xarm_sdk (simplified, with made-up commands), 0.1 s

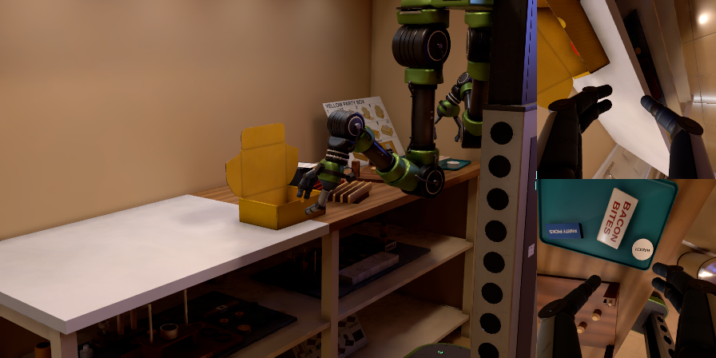R 407 -641 136, 9 -9 -99, -89 -46 -4, 70, tips 0 -44 146, 12 43 147, -12 43 147. L 246 519 118, 64 0 -76, -66 50 -56, 39, tips 0 29 146, 12 -28 146, -12 -28 147. Base. Camera -825 1950 563, 63 -75 -21, -77 -64 -1
right.set_servo_cartesian([406.6, -641.2, 136.2, -177.4, -7.0, -63.0])
right.set_gripper_position(475)
right.move_thumb(0.0, -44.4, 145.8)
right.move_index(11.5, 43.2, 146.5)
right.move_middle(-11.5, 43.0, 146.9)
left.set_servo_cartesian([246.2, 519.0, 117.7, -143.9, 19.0, -114.0])
left.set_gripper_position(263)
left.move_thumb(0.0, 28.6, 145.7)
left.move_index(11.5, -27.6, 146.2)
left.move_middle(-11.5, -27.6, 146.7)
base.move(0.0, 0.0, 0.0)

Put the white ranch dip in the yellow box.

right.set_servo_cartesian([393.2, -683.4, 102.9, -181.1, -4.7, -65.2])
right.set_gripper_position(477)
right.move_thumb(0.0, -44.6, 145.8)
right.move_index(11.5, 43.1, 146.6)
right.move_middle(-11.5, 43.4, 146.9)
left.set_servo_cartesian([246.4, 518.9, 117.7, -144.0, 19.0, -114.0])
left.set_gripper_position(264)
left.move_thumb(0.0, 28.8, 145.8)
left.move_index(11.5, -27.7, 146.2)
left.move_middle(-11.5, -27.5, 146.8)
base.move(0.0, 0.1, 0.0)
